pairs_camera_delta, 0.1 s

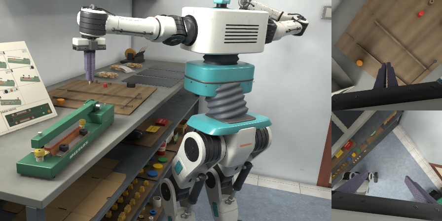R 407 -332 1877, -5 95 30, 92 -7 39, 128. L -323 -141 1442, -6 95 31, 79 -14 60, 5. Base. Camera 428, 5 -95 -30

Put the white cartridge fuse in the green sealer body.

R: position x=+0 y=+0 z=+0 rotation rx=+0.1 ry=+0.0 rz=+0.1 | L: position x=+0 y=+0 z=+0 rotation rx=-0.5 ry=-0.1 rz=+0.1 grip=-5 | base forward=+0 left=+0 turn_left=+6.7
